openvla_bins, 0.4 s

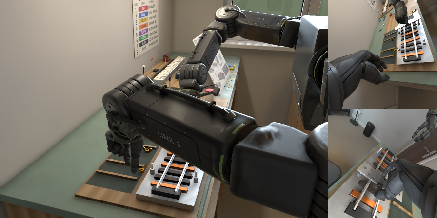R 77 90 886, 0 92 40, -30 38 -88, 15, tips 14 20 91, 15 58 92, 6 37 53, -8 35 47, -18 35 43. L -64 113 586, 0 92 40, 31 38 -87, 16, tips 13 -25 105, 20 -53 105, 5 -53 105, -9 -34 55, -18 -33 50. Base. Camera 514, 0 -91 -41

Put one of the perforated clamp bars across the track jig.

128 133 131 126 130 125 1 128 128 128 128 128 128 128 128 128 128 128 128 128 128 128 128 128 128 128 128 128 49 128 128 128 128 128 128 128 128 128 128 128 128 128 128 128 128 128 128
